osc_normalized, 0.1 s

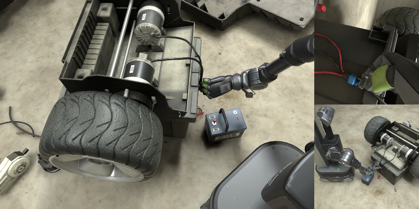R 525 -117 254, 88 13 -45, -7 99 14, 0, tips 17 37 114, 20 56 111, 6 50 61, -12 48 55, -26 46 51. Camera 172 295 1119, 42 -23 -88, -63 -77 -10

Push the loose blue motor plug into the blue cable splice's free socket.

[0.001, 0.000, -0.005, 0.032, -0.044, 0.001, 1.00, 0.000, 0.000, 0.000, 0.000, 0.000, 0.000, 0.000, 0.000, 0.000, 0.000, 0.000, 0.000, 0.000, 0.000, 0.000]
